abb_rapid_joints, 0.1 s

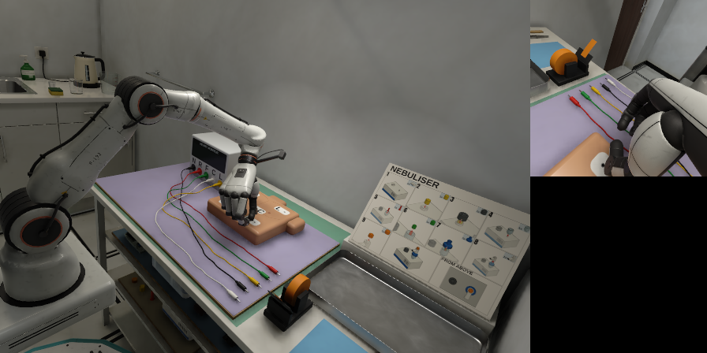R joints 5 36 79 -71 123 122, 575 -193 884, 2 -28 -96, -94 -32 7, 8, tips 24 46 155, 25 88 156, 9 61 105, -14 57 94, -30 56 84. Torso joints 400. Base. Camera -98 -721 1424, 74 54 -39, 64 -75 16
MoveAbsJ [5.4,35.9,78.5,-71.1,123.3,121.9], vmax, fine, tool0;
g_MoveTo 7.6;
Set_thumb [24.1,45.7,154.7];
Set_index [25.0,87.7,156.1];
Set_middle [8.8,61.5,105.1];
Set_ring [-14.1,57.2,94.0];
Set_little [-30.0,55.7,84.4];
Set_torso [400.1];
Set_base [0.0,0.0,0.0];

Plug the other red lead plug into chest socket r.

MoveAbsJ [10.9,39.3,73.9,-74.0,127.5,120.6], vmax, fine, tool0;
Set_thumb [24.2,45.6,154.7];
Set_index [24.7,86.6,156.7];
Set_middle [8.7,61.7,105.4];
Set_ring [-14.2,57.2,94.1];
Set_little [-30.2,55.7,84.0];
Set_base [0.2,0.1,0.0];
